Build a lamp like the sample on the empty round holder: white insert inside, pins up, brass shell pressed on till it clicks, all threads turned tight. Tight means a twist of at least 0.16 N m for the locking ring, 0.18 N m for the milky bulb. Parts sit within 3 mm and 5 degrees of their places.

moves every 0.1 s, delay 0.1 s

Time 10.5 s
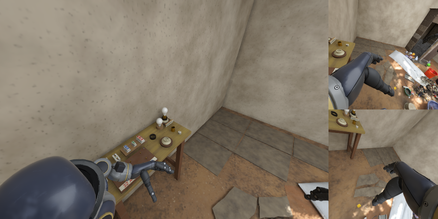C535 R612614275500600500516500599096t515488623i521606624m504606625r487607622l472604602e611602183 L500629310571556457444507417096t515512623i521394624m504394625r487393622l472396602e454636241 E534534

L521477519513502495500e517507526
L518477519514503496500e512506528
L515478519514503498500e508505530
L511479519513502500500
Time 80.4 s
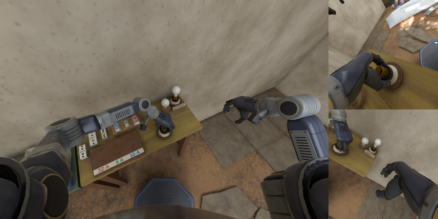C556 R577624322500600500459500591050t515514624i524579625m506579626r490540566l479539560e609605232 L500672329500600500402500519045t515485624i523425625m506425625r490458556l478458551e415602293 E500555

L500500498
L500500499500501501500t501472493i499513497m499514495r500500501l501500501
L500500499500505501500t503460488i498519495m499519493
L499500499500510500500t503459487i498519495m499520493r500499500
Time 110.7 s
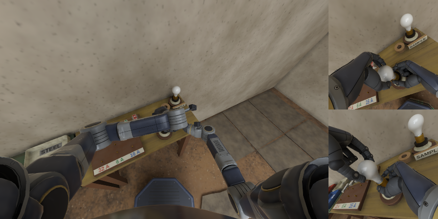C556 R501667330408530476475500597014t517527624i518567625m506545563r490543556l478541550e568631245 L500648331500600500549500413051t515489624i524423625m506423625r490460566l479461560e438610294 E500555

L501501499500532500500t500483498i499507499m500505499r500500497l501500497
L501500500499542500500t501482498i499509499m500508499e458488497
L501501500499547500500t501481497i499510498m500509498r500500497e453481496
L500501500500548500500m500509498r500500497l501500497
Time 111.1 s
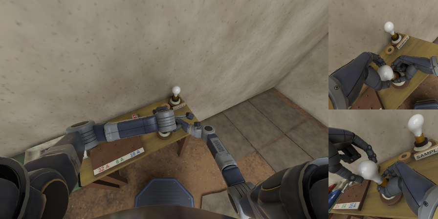C556 R501667331408531476475500597013t517527624i518567625m506545563r490543556l478541550e568631245 L501648331499600500506500400049t515486624i524423625m506423625r490460564l479461557e425607294 E500555

L501501499500548499500e459471499
L501501499499548499500r500500497
L501501499499544500500r500500497l500500498
L501501499500539500500e487458514
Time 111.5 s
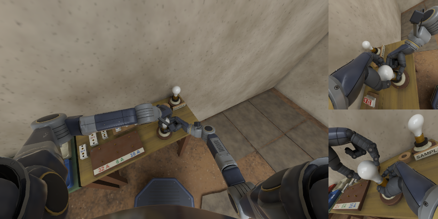C556 R502667331408531476475500597014t517527624i518567625m506545563r490543556l478541550e568631245 L501648331499600500437499422048t515486624i524423625m506423625r490460560l480461555e408594294 E500556

L500500499499536499500
L500500500499533499500r500499498l500499498
L500500500500532500500
L501500500500533500500
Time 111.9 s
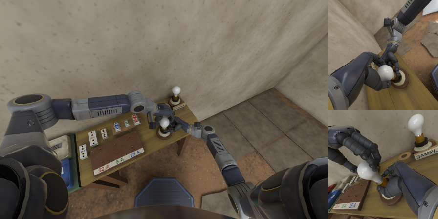C556 R501667330408530476475500597014t517527624i518567625m506545563r490543556l478541550e568631245 L501649330499600500405499468048t515486624i524423625m506423625r491460558l479460553e404578300 E500555

L501500500499536500500i499510499r499499499l500499499e515524501
L501500499499540500500
L500501499499544500500
L501501499499547500500t499482498r500498500l500499500
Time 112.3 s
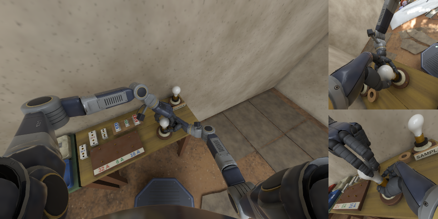C556 R502667331408531476475500597014t517527624i518567625m506545563r490543556l478541550e568631245 L501649330499600501402499522048t516486624i524423625m506423625r490459556l478459551e411584302 E500555

L500500498499548500500e543496521
L500500498499548501500
L501500499499542501500e544490516
L501500499500533500500
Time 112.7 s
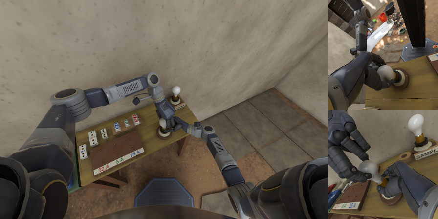C556 R501667330408531476475500597014t517527624i518567625m506545563r490543556l478541550e568631245 L501649330500600500441500581048t515486625i524423625m506423625r490457556l478458551e428583310 E500555

L500500499500520500500
L500500499500508500500
hold
hold
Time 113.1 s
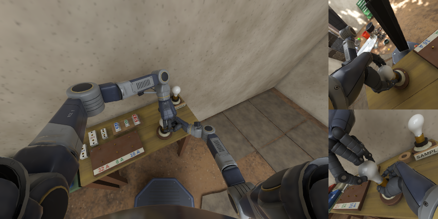C556 R501667330408531476475500597014t517527624i518567625m506545563r490543556l478541550e568631245 L500649330500600500470500595048t515487625i524424625m506423625r490457556l478458551e437580313 E500555

hold
hold
L501500499
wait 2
Lt500487499i499506500m500505499
Lt500497500i500501500m500501500
Rt500538483 Lt500501500i500499500m500499500
L501500499500498500500t500502500i500497500m500497500
L500500499500489500500t500503500i500496500m500496500
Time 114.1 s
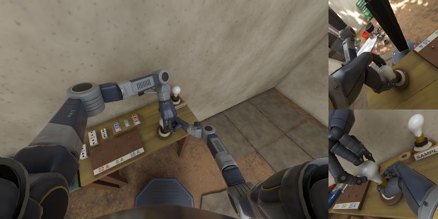C556 R502667330408531476475500597014t517527624i518567625m506545563r490543556l478541550e568631245 L501649330500600500470500595051t515489625i524423626m506422625r490457556l478458551e438580313 E500555

L500500499500477500500t500504500i500493500m500494500r500500501l500500501e478503495
L499500500500465500500t500504500m500495500r500501502l501502503
L499500501500456500500t500501500r500502506l500501503e458509484
L500500501500453500500t500499500r500501504l501502505
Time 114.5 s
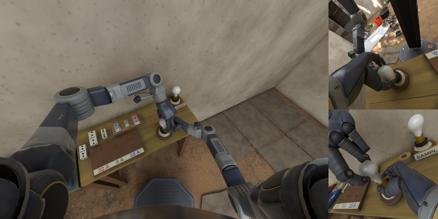C556 R501667330408530476475500597014t517527624i518567625m506545563r490543556l478541550e568631244 L501649330499600500434499575062t515493625i524416626m506416625r490458558l478459553e428582310 E500555

L500499500500453500500l500501503e460505479
L500499500500454499500r500500502l500500503
L501500500501455499500l500500502e470495484
L501500499500458500500r500500502e479502485
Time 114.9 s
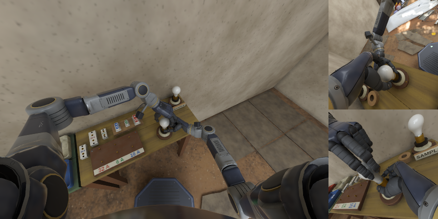C556 R502667330408531476475500597014t517527624i518567625m506545563r490543556l478541550e568631245 L501649330499600500402499522061t515492625i524416626m506416625r490459562l478460557e411585302 E500555

L500500499500462500500r500500502l500500501e488520481
L501500500500463500500r500500502l500500501e494525481
L500500501500462500500
L500500501501461500500r500501501
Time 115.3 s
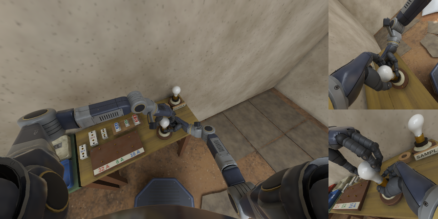C556 R502667330408531476475500597014t517527624i518567625m506545563r490543556l478541550e568631245 L501649330499600499410499456061t515492625i524415626m506416625r490459565l478460559e405591294 E500555

L500500501501458500500r500501501
L500500501500454501500l501501501
L500500501500452501500e536532495
L499500500500452501500
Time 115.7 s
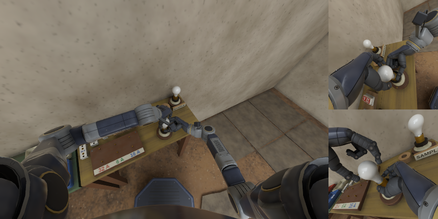C556 R502667331408531476475500597014t517527624i518567625m506545563r490543556l478541550e568631245 L501649330501600499456500410061t515492625i524415626m506416625r490460566l479461560e411605287 E500555

L499501500500452501500e546519505
L499502499500452502500
L499502499500458502500
L499501498500467502500e534501508
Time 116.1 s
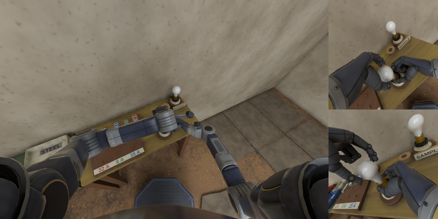C556 R501667330408531476475500597014t517527624i518567625m506545563r490543556l478541550e568631245 L501648331501600500526500404061t515492625i524415626m506416625r490460566l479461560e430614288 E500555

L499501498500480502500
L500500499500492501500
hold
hold
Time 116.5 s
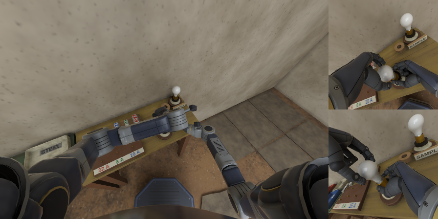C556 R501667330408531476475500597014t517527624i518567625m506545563r490543556l478541550e568631245 L500649330500600501550501413061t515492625i524415626m506416625r490460566l479461560e439615290 E500555

Li500501500m501502500
Lt500496500i500504500m501505500
hold
L499500500i500505500m500505500
Lt500497500i500505500m500505500
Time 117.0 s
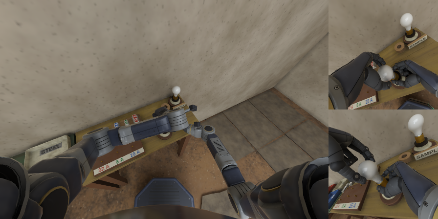C556 R501667330408531476475500597014t517527624i518567625m506545563r490543556l478541550e568631245 L500649330500600500550501413055t515489625i524419626m507420625r490460566l479461560e440614290 E500555

L500500499500502500500t500496500i500506500m500505500
L500501499500512500500t500501500i500506500m499500500
L501501499499523500500t500497499i499502499m500502499
L501501499499535500500t500489499i499505499m500505499r500500498l500500498e466496494
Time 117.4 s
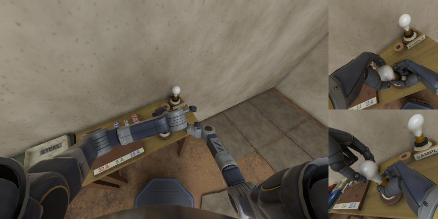C556 R501667330408530476475500597014t517527624i518567625m506545563r490543556l478541550e568631245 L500649331499600501543501410051t516488625i524423626m506423626r490460566l479461560e437615289 E500555

L501501500500544500500t500482498i499508499m500508498r500500497
L501500499500547499500i499509499m500509498l501500497e454486494
L501500499499548499500t500482498i499510499m500510498r500500497l501499497
L501500499499548500500r500500497e460472503
